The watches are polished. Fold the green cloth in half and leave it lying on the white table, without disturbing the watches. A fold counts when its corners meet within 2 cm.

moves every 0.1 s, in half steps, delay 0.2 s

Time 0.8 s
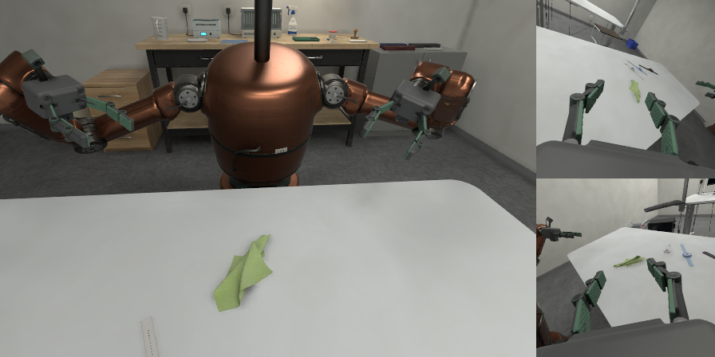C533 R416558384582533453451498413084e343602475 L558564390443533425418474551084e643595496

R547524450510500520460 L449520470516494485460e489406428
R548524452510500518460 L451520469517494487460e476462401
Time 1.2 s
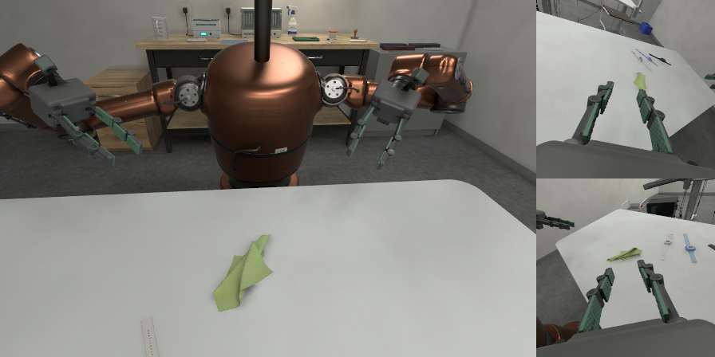C533 R425563375577547457453498412048e341585466 L547568384451547427413478544048e644568484

R559534440511500524500e527426425 L425526460521494481500e428528332
R558536436511500524500e543464401 L421530459521494481500e416508340
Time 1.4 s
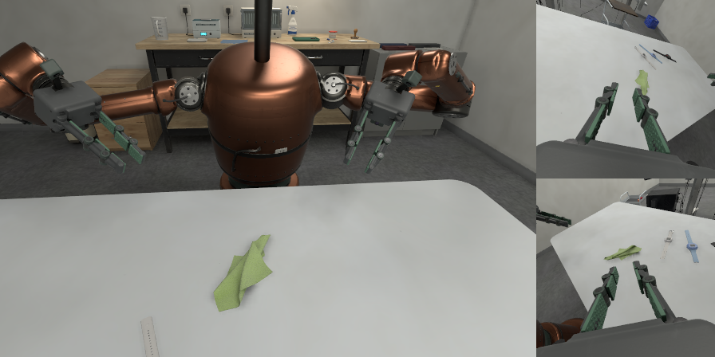C533 R430566370575553459453498412030e341579462 L543570381454553429412478542030e642568475

R561538433514500525500e561500379 L418532458523494478500
R566542430514500525500e577512368 L416534457523494478500
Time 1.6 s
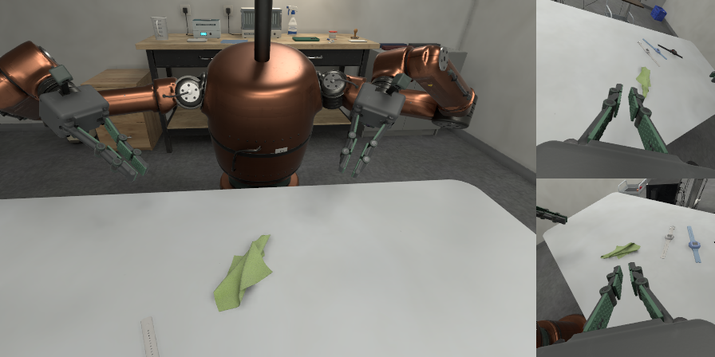C533 R434568366571559461454498411015e343572456 L538572378457559432410480539015e637571462

R579548422516498531500 L408540451527494477500
R589556416517498535500 L400546445528494475500
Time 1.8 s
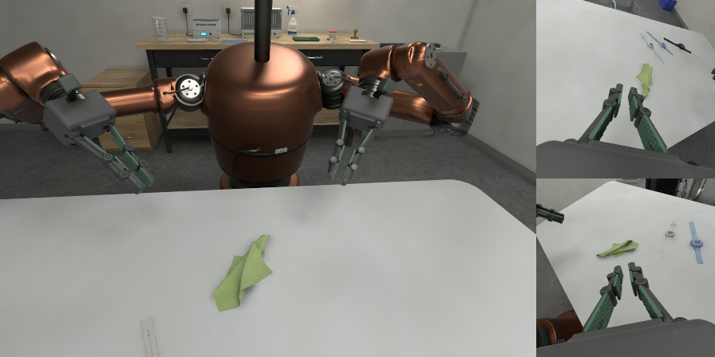C533 R438572360567565464454498411016e347571448 L531575374462566435408483537015e630571450

R594562411517498537500 L392554441532492474500e357462374
R596566410517498537500 L392556441531492472500
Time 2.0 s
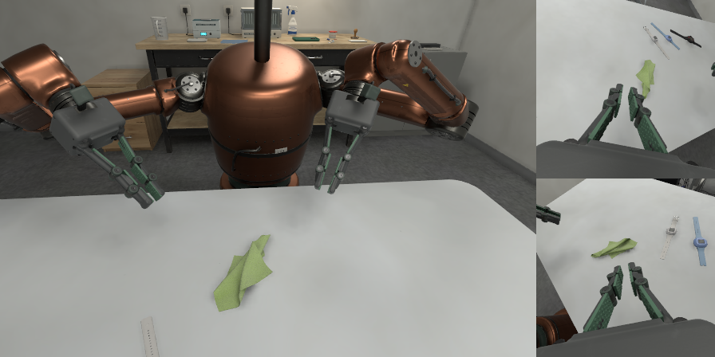C533 R444576354562571468455499411016e354572437 L524578370467572439407486534015e622569439

R589564414517498535500 L398554446527492473500
R583560422516498531500 L408550451524492476500
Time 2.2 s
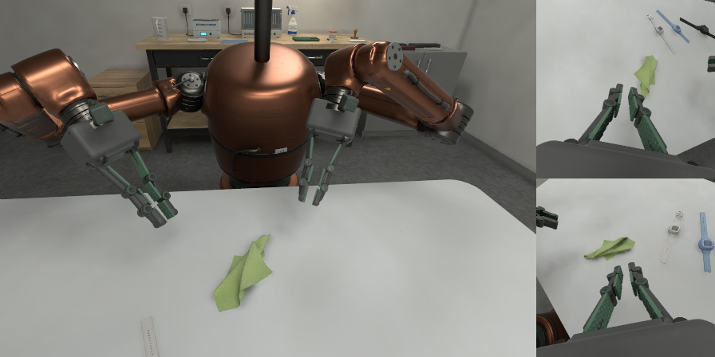C533 R451581347555579472456499410016e363571425 L515583365474580446406490531015e611567428

R571552437513500528500 L425544458521494481500
R554540452508500520500 L442534468517496487500
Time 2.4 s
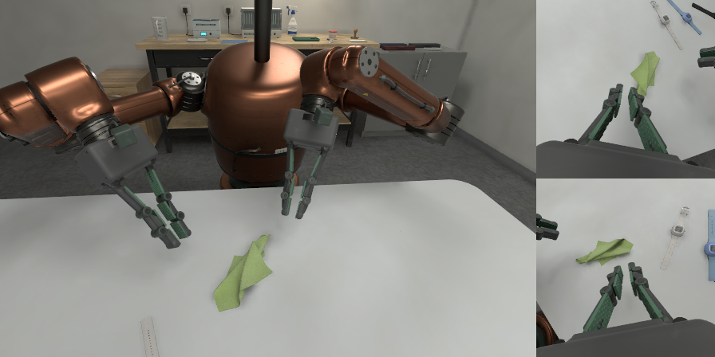C533 R458586340548585477456500410016e373570416 L507587361481586452404495528015e599564420

R535524471504500513500 L464522479
L483510491503498497500
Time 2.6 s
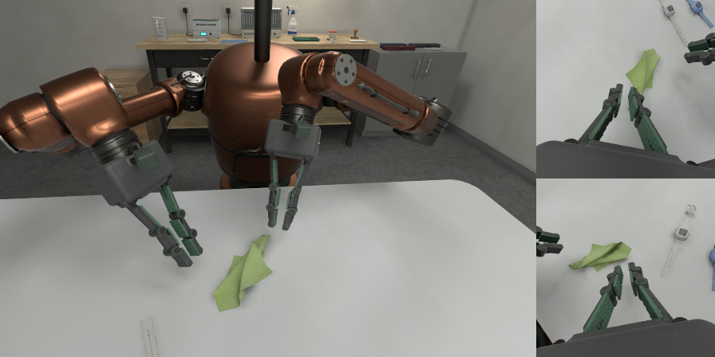C533 R464590335542589481457501410016e383568409 L501591357487589457404498527015e589562415

hold
hold
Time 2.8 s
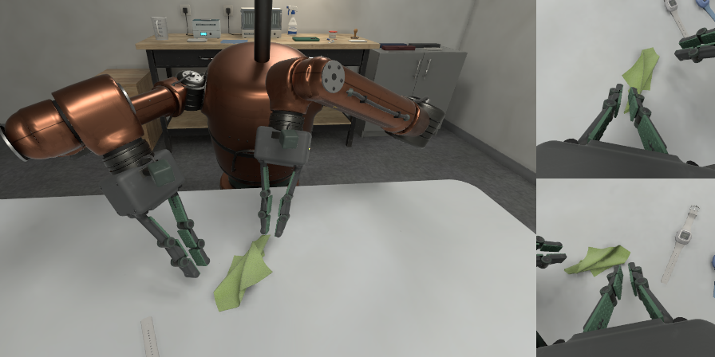C533 R466592332539590482457501410016e389567406 L499592356489591460403500526015e583562413

hold
hold
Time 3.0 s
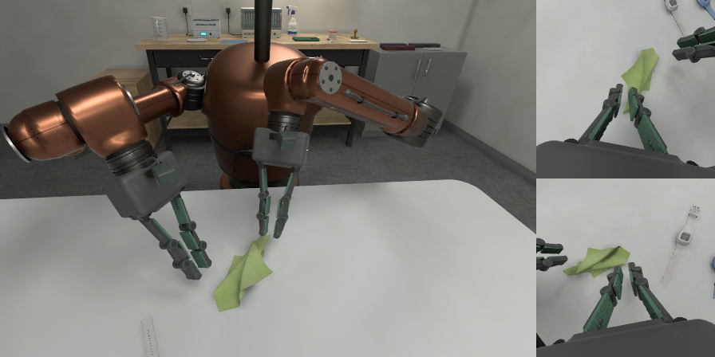C533 R467592332538591482457500410016e390567405 L498593356489591460403500525015e581562412

R520508492 L494506481
R539516484 L488514462
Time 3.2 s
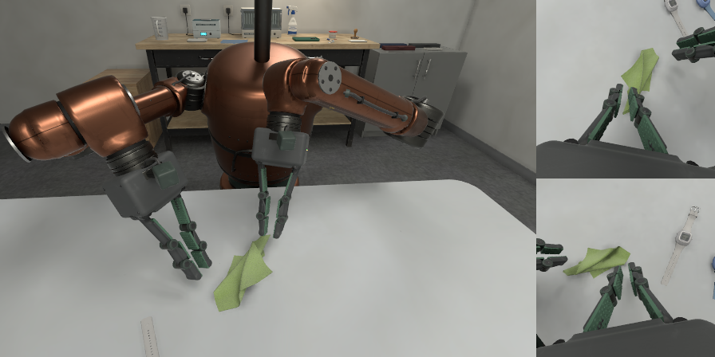C533 R467592332538591482457500410016e390567405 L498593356489591460403500525015e581562412

R556528477 L483528445
R559540476 L482540441
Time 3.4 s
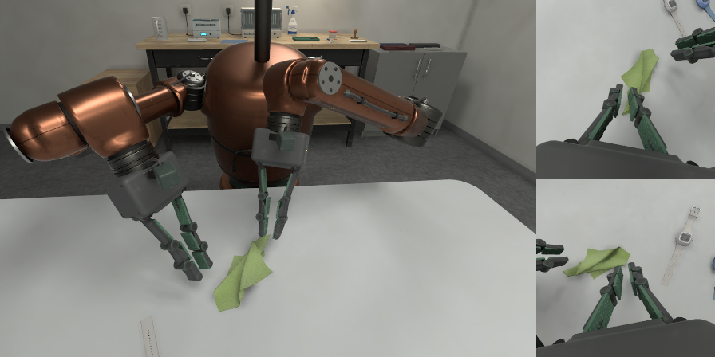C533 R468593332538591482457500410016e391567405 L498593354489591459403500525015e581562412

R550550480 L485550450
R538556486 L489558466
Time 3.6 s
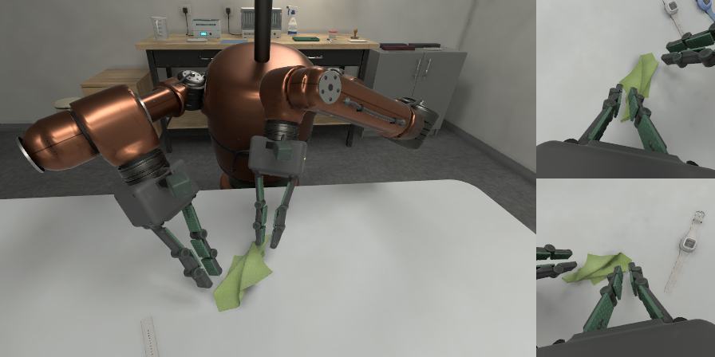C533 R472596329538591482457500410016e394568403 L496595350489591460403500525015e579562411

R520556492 L496556480
R510546497 L497546490
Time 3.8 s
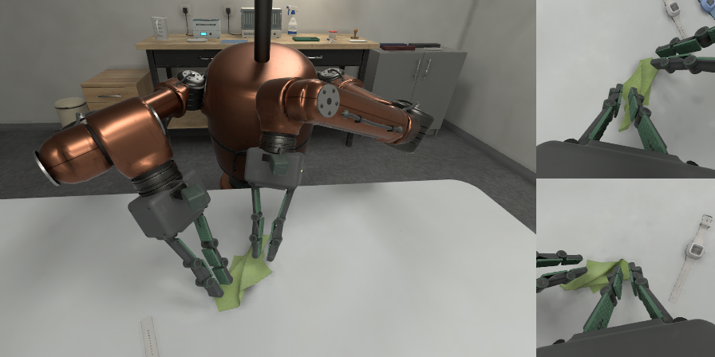C533 R476599328538591482457500410016e398569402 L495599346489591460403500525015e576564410

R504528501 L499528496
hold
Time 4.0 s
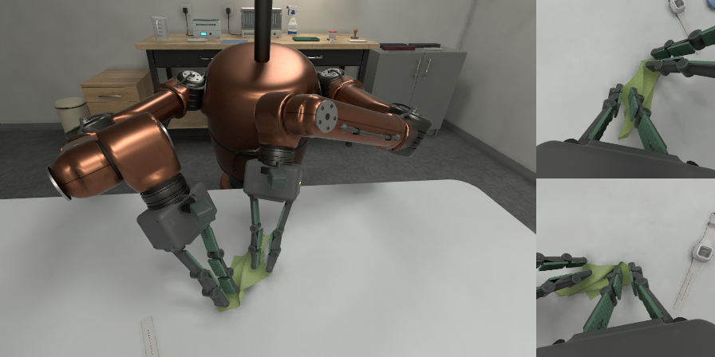C533 R478604327538591482457500410016e399571401 L495604344489591460403500525015e576566410

hold
hold
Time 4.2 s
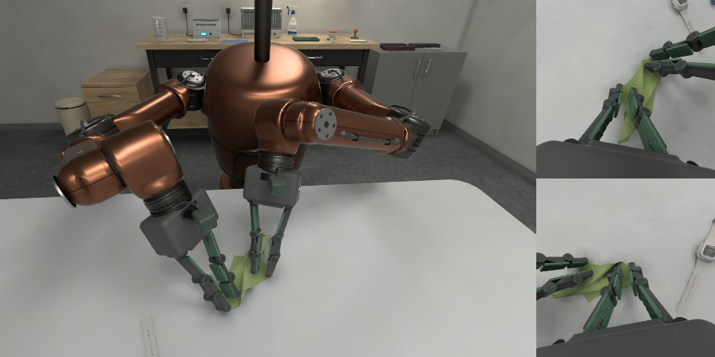C533 R478606327538591482457500410016e399573402 L494606344489591459403500525015e576568410

R500506500500500500492 L501508502502500499492
R500508500500500500492 L500510500502500499492
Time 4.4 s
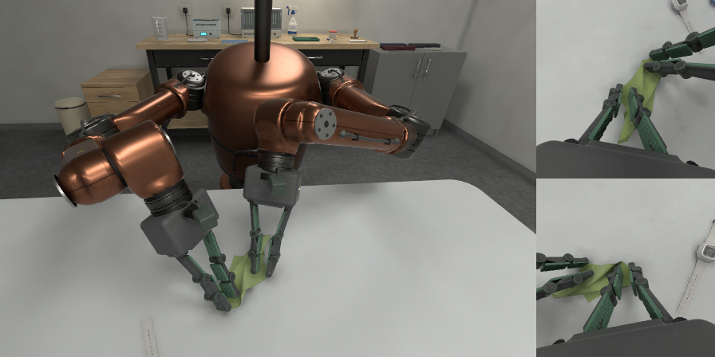C533 R478606327538591482457500410015e399573402 L494606344489591459403500525015e576568410

R500508500500500500492 L500510500502500499493
R499508498501500502494 L502508499500500500495
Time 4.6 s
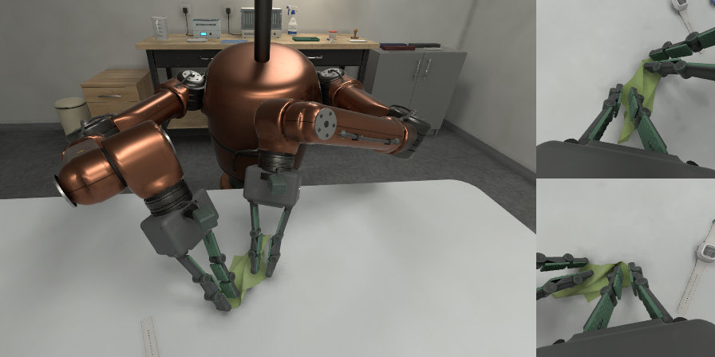C533 R478606327538591481457500410014e399573402 L494606344489591459403500526013e576568410

hold
hold
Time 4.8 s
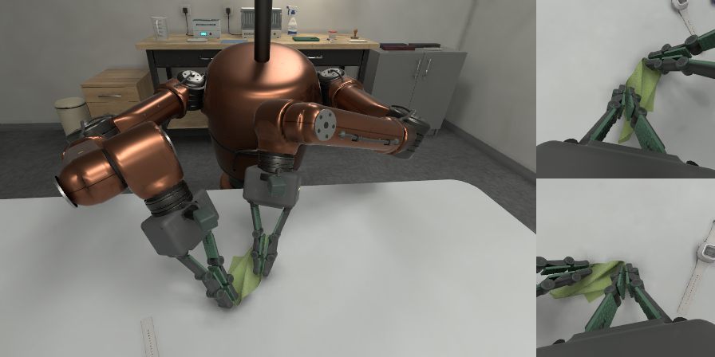C533 R479606327538590481457500410003e399573402 L494606344489591460403500526005e576568410

hold
hold
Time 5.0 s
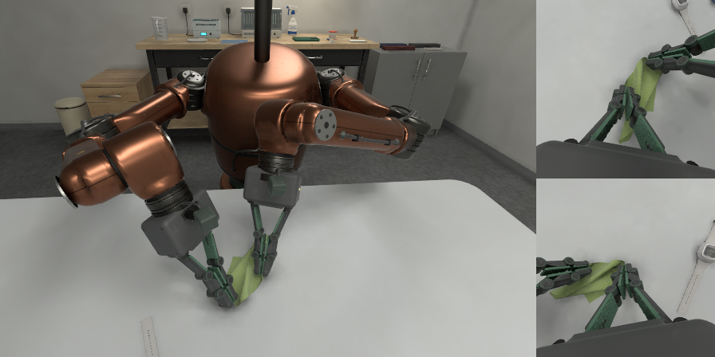C533 R479606327538591481457500410002e399573402 L494606344489591459403500526002e576568410

hold
R498486501 L502488499
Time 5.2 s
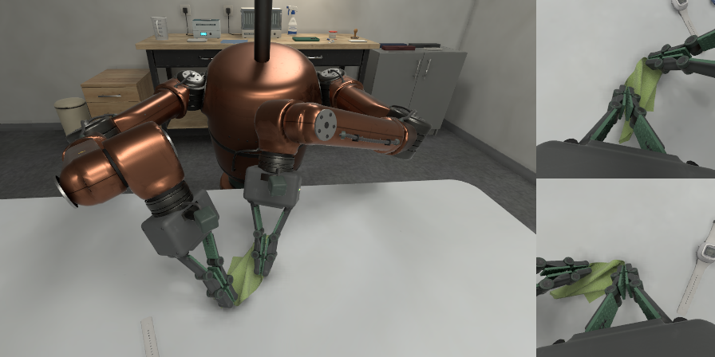C533 R479606327538591481457500410002e399573402 L494606344489591459403500526002e576568410

R498466501500502500500 L504468499501504498500
R497438503500504500500 L508440493499512498500
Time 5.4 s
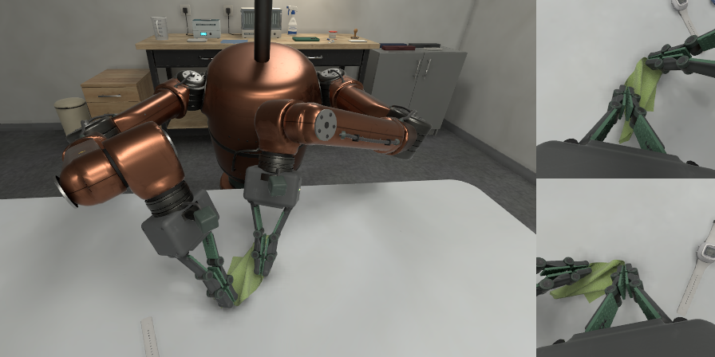C533 R478606327538591482457500410002e399573402 L494606344489591459403500526002e576568410

R495414506500506500500 L512414490500522500500
R494400508500508500500 L519402486500530500500
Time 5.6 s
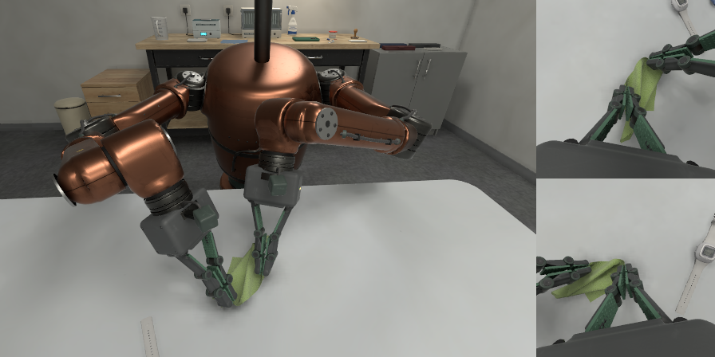C533 R478605327538591482456500410002e399572401 L495604343489591460404500526002e576568410

R494398508500508500500 L523398480500534500500
R494394508502508499500 L528394477500536500500
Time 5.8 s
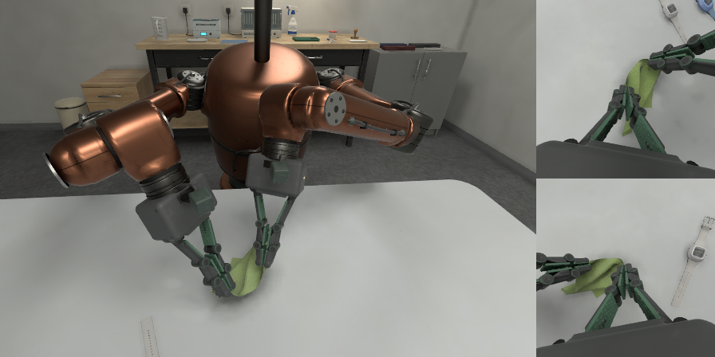C533 R478597328537591481455500411002e399569401 L496597343487591460405500532002e576564410

R492392509500508500500 L528390477498538501500
R494394508500510500500 L527394479498538501500
